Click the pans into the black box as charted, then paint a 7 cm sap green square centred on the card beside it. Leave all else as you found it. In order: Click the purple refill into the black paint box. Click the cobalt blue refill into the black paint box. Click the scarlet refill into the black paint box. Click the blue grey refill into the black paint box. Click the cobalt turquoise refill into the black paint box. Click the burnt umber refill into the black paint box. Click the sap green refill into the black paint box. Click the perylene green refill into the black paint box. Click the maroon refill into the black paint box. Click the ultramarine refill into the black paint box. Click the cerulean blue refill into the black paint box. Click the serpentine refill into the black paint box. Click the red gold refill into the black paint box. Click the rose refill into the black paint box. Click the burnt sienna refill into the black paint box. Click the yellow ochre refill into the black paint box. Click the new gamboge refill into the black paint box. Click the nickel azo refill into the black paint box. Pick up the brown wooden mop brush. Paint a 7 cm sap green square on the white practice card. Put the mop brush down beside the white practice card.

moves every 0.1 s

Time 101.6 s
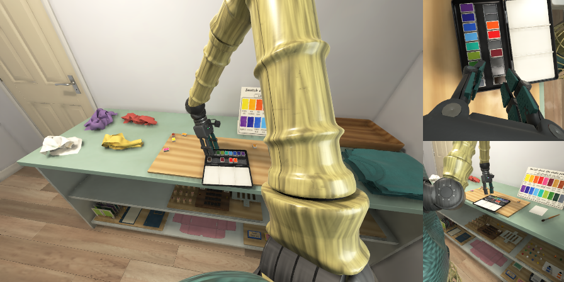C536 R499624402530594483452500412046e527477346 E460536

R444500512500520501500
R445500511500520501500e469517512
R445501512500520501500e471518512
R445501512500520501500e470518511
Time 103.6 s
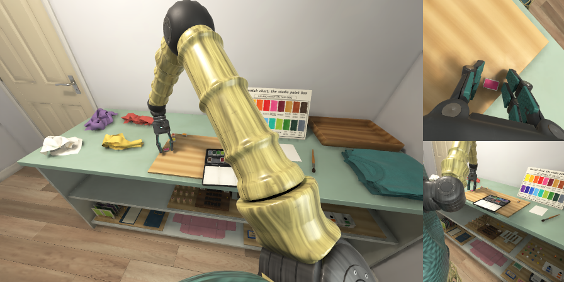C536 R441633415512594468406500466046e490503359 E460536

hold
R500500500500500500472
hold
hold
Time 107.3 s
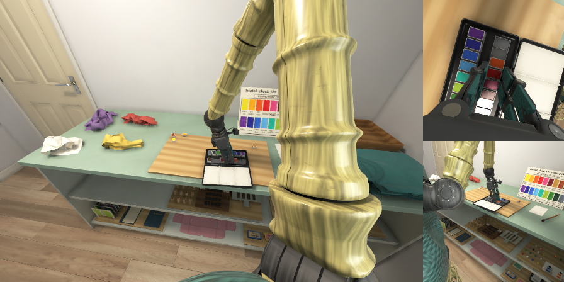C536 R524632396534594498495500400029e538474345 E460536

hold
R500505500
R500502500500500499510
R500501500500500499509
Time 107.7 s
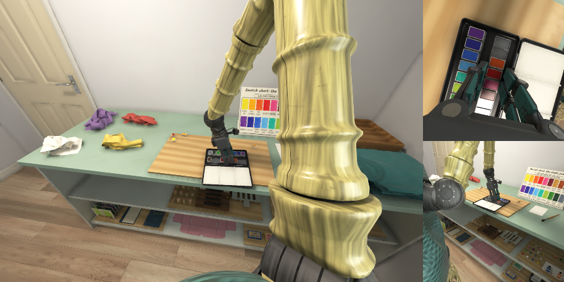C536 R524632395534594498495500400039e538474344 E460536

hold
hold
R500498499
R500490499
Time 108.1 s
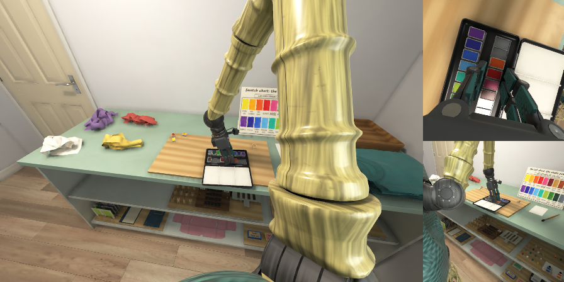C536 R525631395535594498495500400038e538474344 E460536

R498481500
R491482505500498500500e509495494
R482490513500497500503
R470496524500496500500
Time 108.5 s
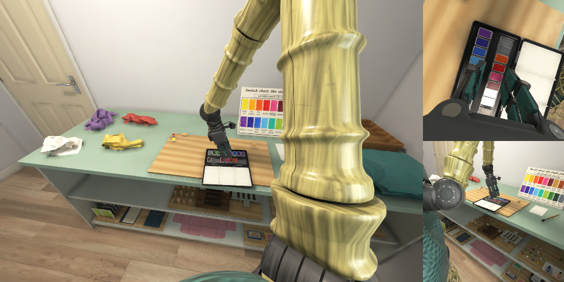C536 R519625399534594500498500400041e540473342 E460536

R459496532500495500500
R453496534500494500500
R453498534500494500504
R454499535500493500500e479519521
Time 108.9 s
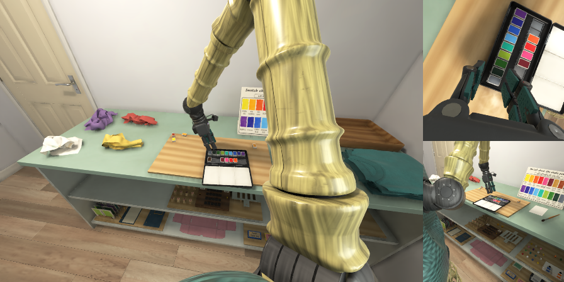C536 R499624415535594502507500400045e530479349 E460536

R453500535500493501500e480521520
R454500535501494501500e477521519
R454500534501494500500
R454500534500493500500
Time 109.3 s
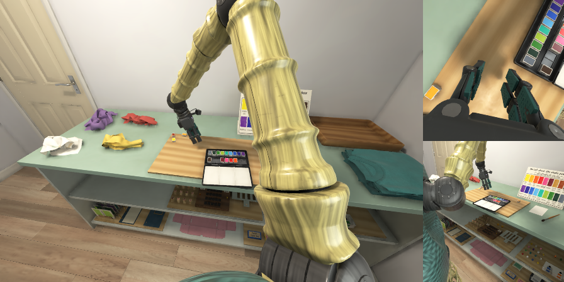C536 R479624430535594505516499401045e519489358 E460536

R454502535500493501500
R454502535501494501500
R454502535501494501500
R453503535501493500500
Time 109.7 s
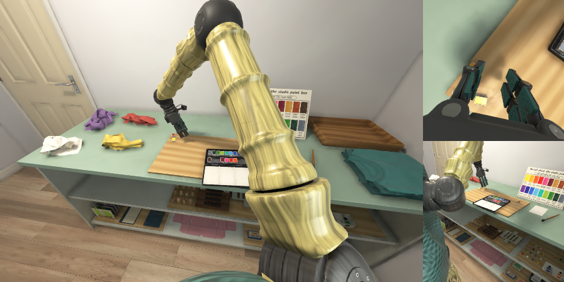C536 R458625445534594508525499403045e507501365 E460536

R456505533501494500500e472535514
R465506526501495501500e479530512
R478506517501496501500e486520507
R489503508e493510503
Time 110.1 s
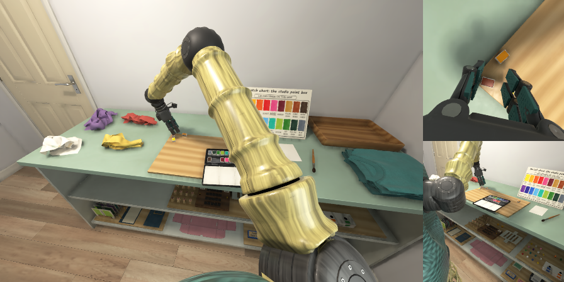C536 R445627455533594510532499405045e496514370 E460536

hold
R500499500
hold
R500501500
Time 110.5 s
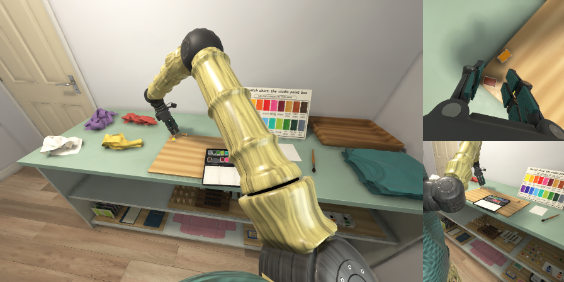C536 R445627455532594511532500405045e496515370 E460536

R500507501
R501512501500501500500
R501513501
R500509500
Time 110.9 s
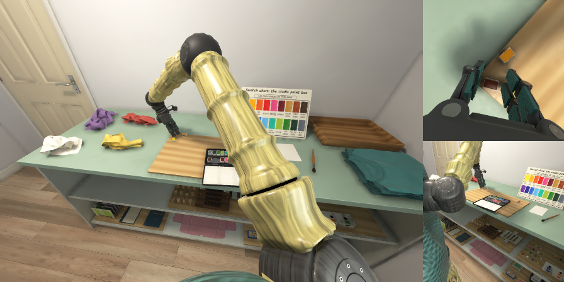C536 R445632456533594510531500405045e495517371 E460536

R500503499
R500500499
hold
R500500500500500500473
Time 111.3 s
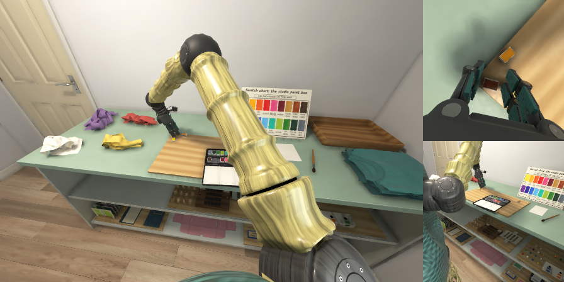C536 R445632456533594510531500405045e495518372 E460536

hold
hold
hold
hold
hold
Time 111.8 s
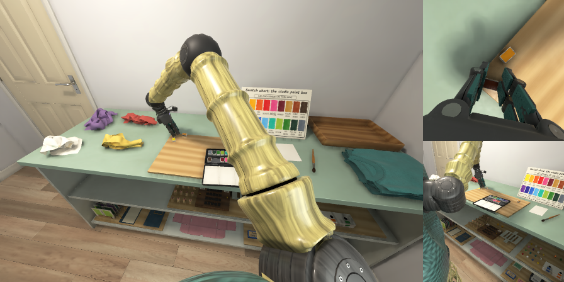C536 R445632456533594510531500405029e495518372 E460536

R500487499
R501477498
R507478492500501500500
R515489485500503500500
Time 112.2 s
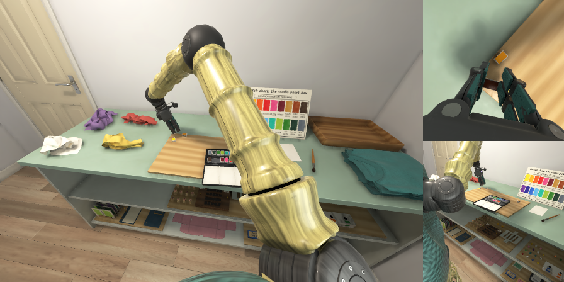C536 R447625454533594510530500405029e497513370 E460536

R527494475500505500500
R537495464500506500500e527466486
R542494459500507500500e530465484
R542495459499507499500e527468483
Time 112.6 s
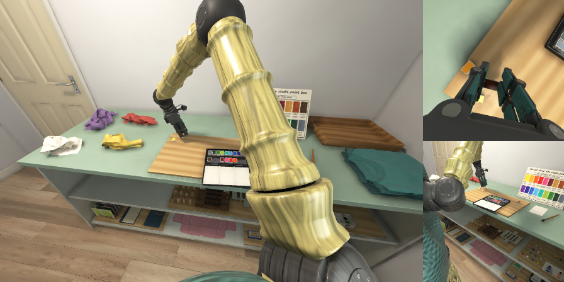C536 R463623439533594508521501402029e507499364 E460536

R542498460499507499500e526471483
R542499460499508499500
R543499460499508500500
R542500460499508500500
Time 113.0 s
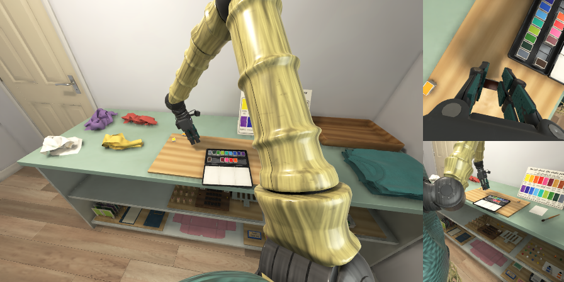C536 R480623423534594505512501401029e519486355 E460536

R542501460499507499500
R542501459499507499500
R542502459500507500500e523481481
R541503461500507500500e521484483
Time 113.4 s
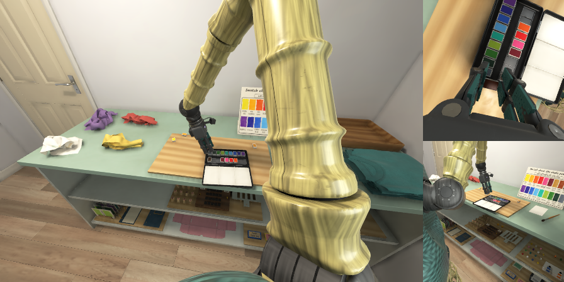C536 R501624403534594501500501400029e528477346 E460536

R532505470499506499500e514489488
R520505480499504499500
R509503491
R503501497
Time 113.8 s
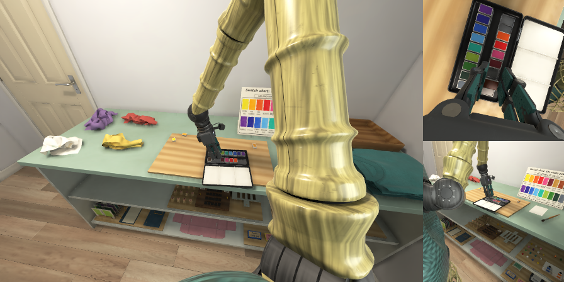C536 R508626396534594499495500400029e533473342 E460536

hold
hold
R500505500
R500510500
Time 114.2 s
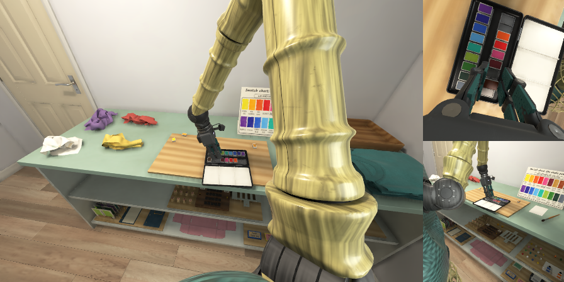C536 R508627396534594498495500400029e532474343 E460536

R500512501
R500510501
R500510499
R500511499
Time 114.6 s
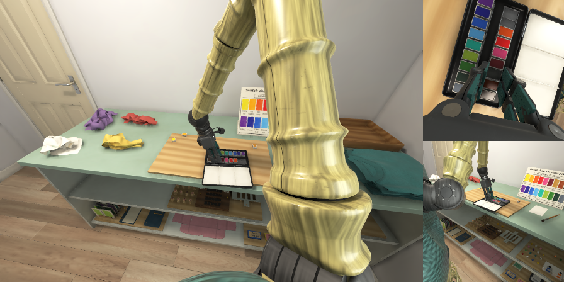C536 R508631396534594499495500400029e529476346 E460536

R500509500
hold
hold
R500505500
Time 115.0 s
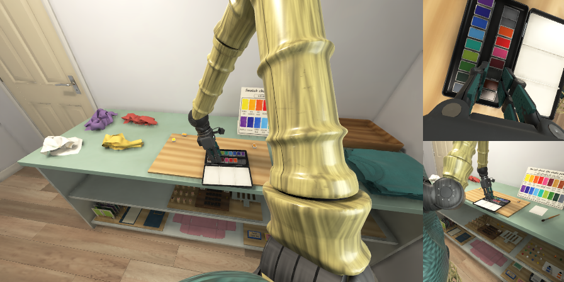C536 R508632397534594499495500400029e529477347 E460536

R500502500500500500510
R500501500500500500509
hold
hold
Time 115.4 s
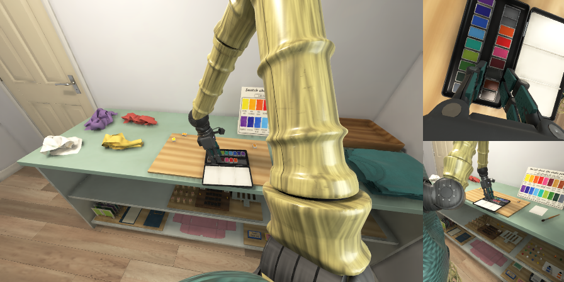C536 R508632396534594498495500400038e529476346 E460536

R500497499
R500489499
R501481500
R508483503
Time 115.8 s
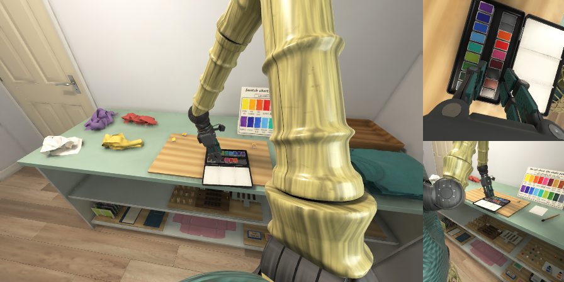C536 R509626397534594499495500400038e531474343 E460536

R517490508500499500504
R530495516e525500503
R541496522500499499504e532502505
R546496523500498500500e532504504
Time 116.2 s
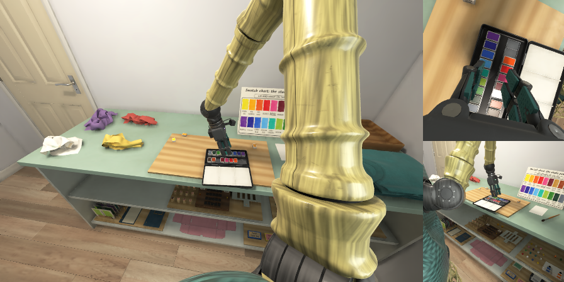C536 R523624404534594499497500400045e542474344 E460536

R546498523500498500500e530504503
R546498524500498499500e529505504
R547499524e528506505
R547501523501498499500e527507505
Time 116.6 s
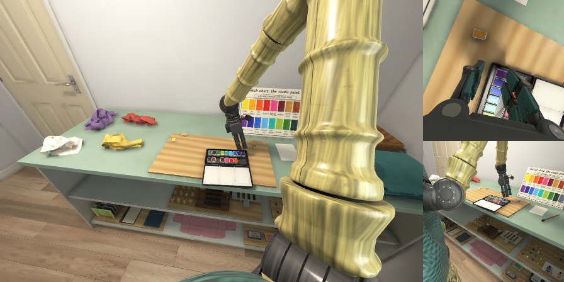C536 R541624413534594499499499400045e556476346 E460536

R546502523e526508504
R545502523501498499500e525510505
R543503522500498499500
R534505518
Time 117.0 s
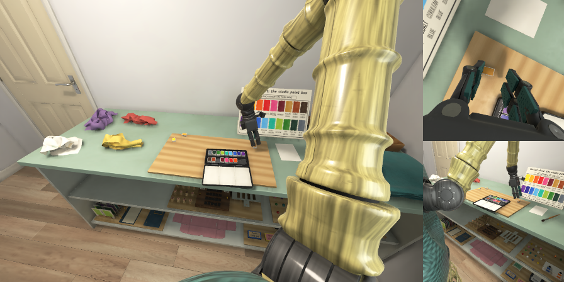C536 R563625425534594500502499400045e569481348 E460536

R522506511
R510503505501499499500
hold
hold
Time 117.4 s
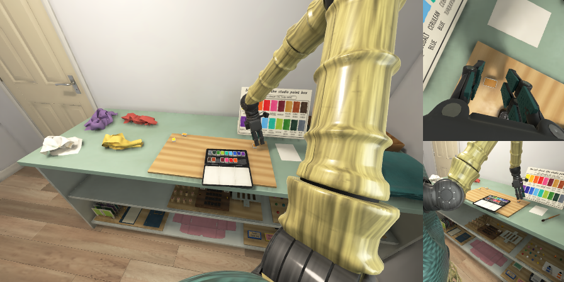C536 R567627427534594501503500400045e571483350 E460536

hold
R499507500
R499514500
R499513500
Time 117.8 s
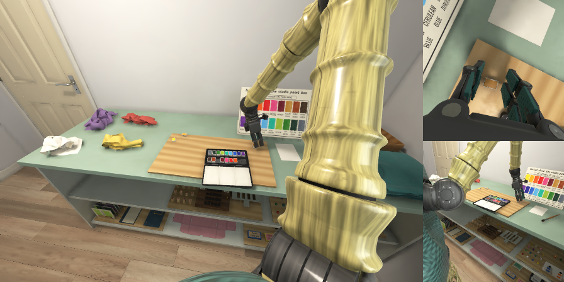C536 R567631427534594501503500400045e570484351 E460536

R499509500
hold
R500500499
R500499499500500500473
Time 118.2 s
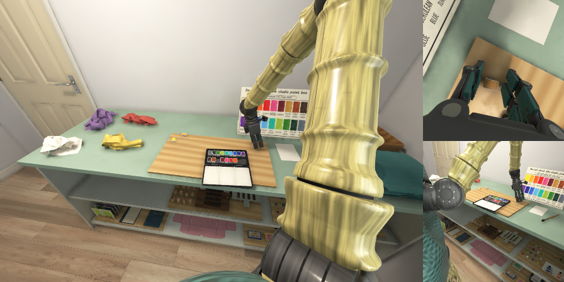C536 R567632427534594501503500400045e569485353 E460536

hold
hold
hold
hold
hold
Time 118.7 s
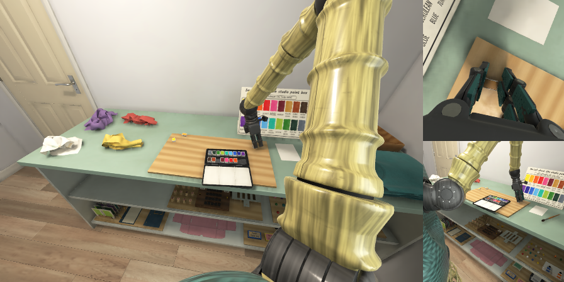C536 R567632427534594501503500400029e569485353 E460536

R500488499e507496493
R498477499
R491479494
R481487488500501500500
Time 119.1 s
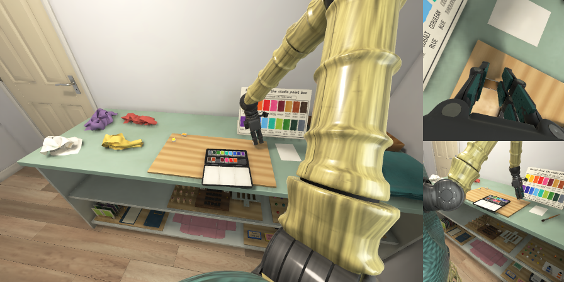C536 R565626426534594501503500400029e570482349 E460536

R467493481500502500500
R455495474e474488492
R449496470499502500500e472489493
R449497470e471490494
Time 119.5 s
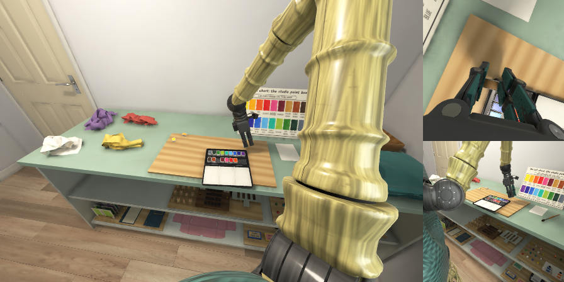C536 R548623416535594501501501400029e559476345 E460536

R449500471499503501500e470491495
R449502471e470493495
R449502470500502501500e469495495
R451503471500502501500e469497496
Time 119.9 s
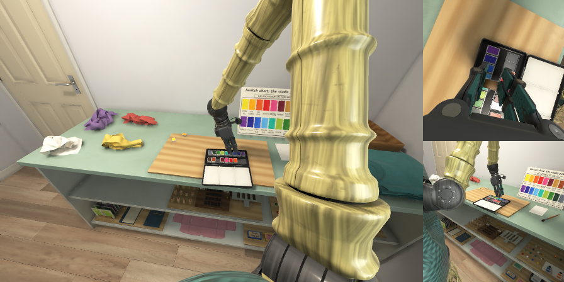C536 R526624403535594500497501400029e544473342 E460536

R462506478499502501500e475500499
R475507486e484502502
R488505493e494502502
Re500501501
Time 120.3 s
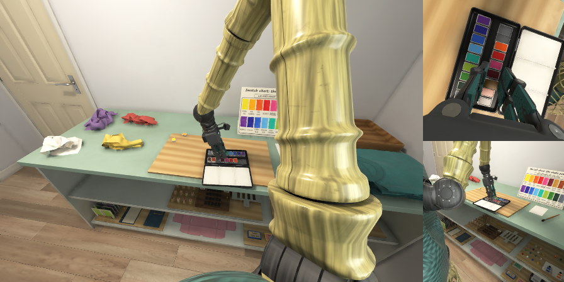C536 R514626396534594498496500400029e535473342 E460536

hold
hold
R499506500
R499511499
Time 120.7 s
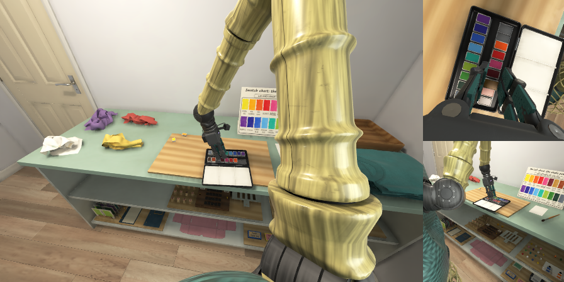C536 R514627396534594498496500400029e535473343 E460536

R499511499
R500510500
R500511500501500500500
R499511500
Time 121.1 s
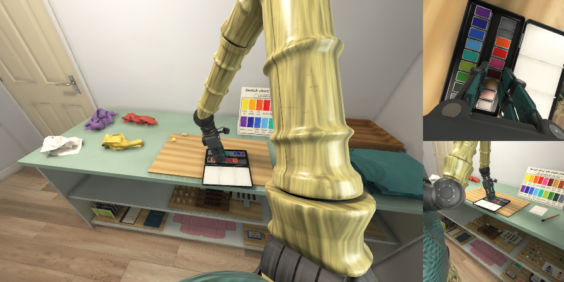C536 R514631396534594499496500400029e532475345 E460536

R499510499e498506507
Re500506506
hold
hold
